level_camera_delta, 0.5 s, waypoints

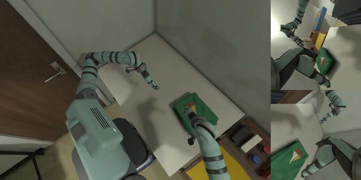R 197 787 191, 37 92 16, -50 5 86, 81, tips 13 -11 103, 18 89 104, 4 89 105. L 5 830 415, 40 92 4, -45 16 88, 81, tips 13 11 103, 18 -89 104, 3 -89 105. Base. Camera 1859, -11 91 41, 99 12 0

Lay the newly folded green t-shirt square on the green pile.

R499491432502498504500t500500500i500500500m500500500 L471485506505499503500t500500500i500500500m500500500 B500500500
